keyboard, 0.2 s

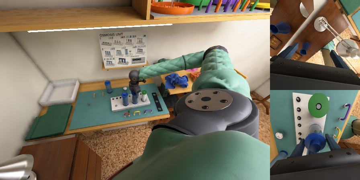R -1 682 596, 0 100 0, 54 0 -84, 69. L -643 323 -114, 0 100 0, 73 0 68, 110. Base. Head -43 46. Camera 836, 0 73 69, 100 0 0

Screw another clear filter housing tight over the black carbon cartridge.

R> a1 q21 z5
